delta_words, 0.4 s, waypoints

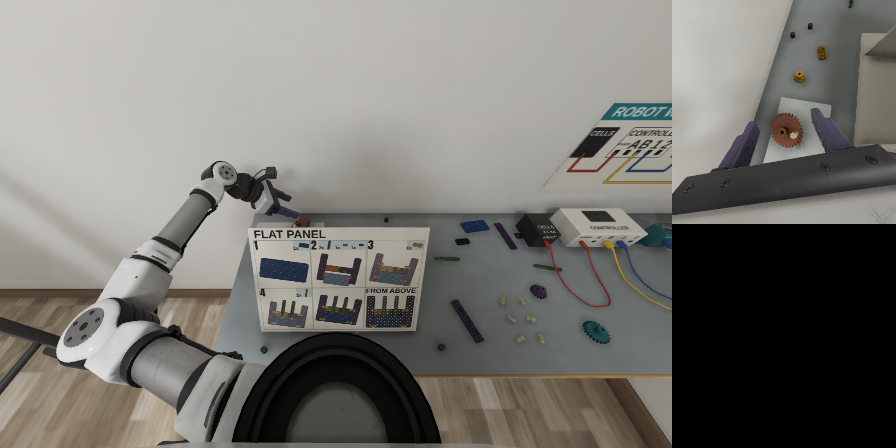R -142 526 525, 64 72 28, 40 0 -92, 70. Base. Camera 685, 0 76 65, 100 0 0

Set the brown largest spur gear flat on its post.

R left 8 down 23 near 1 cw 11 B500500500
